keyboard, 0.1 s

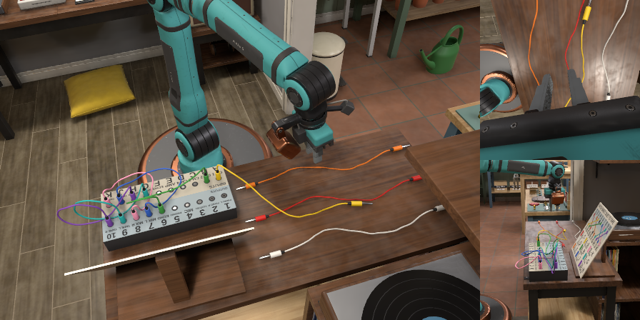R 144 754 694, 12 99 6, 40 0 -92, 26. Camera 1726, -4 74 67, 100 6 0

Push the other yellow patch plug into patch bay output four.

> d15 f7 s7 i1 e4 l4
